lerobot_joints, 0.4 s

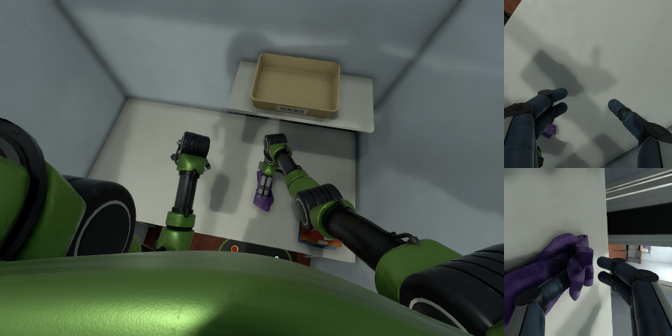R joints -27 25 41 9 -80 -151, 370 16 48, -84 7 -54, -54 4 84, 26, tips 0 -22 146, 12 21 147, -12 21 147. L joints 3 -14 117 -26 -72 -139, 422 283 171, 0 0 -100, 74 67 0, 56, tips 0 37 146, 12 -36 147, -12 -36 147. Torso joints 765. Base. Camera 91 12 967, 39 7 -92, 19 -98 0
{"right_j1.pos": -27.2, "right_j2.pos": 25.3, "right_j3.pos": 40.5, "right_j4.pos": 9.1, "right_j5.pos": -80.4, "right_j6.pos": -151.1, "right_grip.pos": 21, "right_thumb_x.pos": 0.0, "right_thumb_y.pos": -22.2, "right_thumb_z.pos": 145.6, "right_index_x.pos": 11.5, "right_index_y.pos": 21.1, "right_index_z.pos": 146.7, "right_middle_x.pos": -11.5, "right_middle_y.pos": 20.9, "right_middle_z.pos": 146.7, "left_j1.pos": 2.7, "left_j2.pos": -14.0, "left_j3.pos": 117.2, "left_j4.pos": -25.5, "left_j5.pos": -71.9, "left_j6.pos": -139.4, "left_grip.pos": 45, "left_thumb_x.pos": 0.0, "left_thumb_y.pos": 37.2, "left_thumb_z.pos": 145.7, "left_index_x.pos": 11.5, "left_index_y.pos": -36.4, "left_index_z.pos": 146.7, "left_middle_x.pos": -11.5, "left_middle_y.pos": -36.2, "left_middle_z.pos": 146.6, "t1.pos": 765.1, "forward.pos": 0.0, "left.pos": 0.0, "turn_left.pos": 0.0}

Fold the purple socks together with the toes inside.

{"right_j1.pos": -27.4, "right_j2.pos": 24.0, "right_j3.pos": 43.5, "right_j4.pos": 9.1, "right_j5.pos": -82.0, "right_j6.pos": -150.7, "right_grip.pos": 19, "right_thumb_x.pos": 0.0, "right_thumb_y.pos": -21.2, "right_thumb_z.pos": 145.4, "right_index_x.pos": 11.5, "right_index_y.pos": 20.8, "right_index_z.pos": 146.9, "right_middle_x.pos": -11.5, "right_middle_y.pos": 20.6, "right_middle_z.pos": 147.2, "left_j1.pos": 2.7, "left_j2.pos": -14.1, "left_j3.pos": 117.2, "left_j4.pos": -25.5, "left_j5.pos": -71.9, "left_j6.pos": -139.4, "left_grip.pos": 44, "left_thumb_x.pos": 0.0, "left_thumb_y.pos": 37.8, "left_thumb_z.pos": 145.8, "left_index_x.pos": 11.5, "left_index_y.pos": -36.4, "left_index_z.pos": 146.8, "left_middle_x.pos": -11.5, "left_middle_y.pos": -35.9, "left_middle_z.pos": 146.6, "t1.pos": 765.1, "forward.pos": 0.0, "left.pos": 0.0, "turn_left.pos": 0.0}
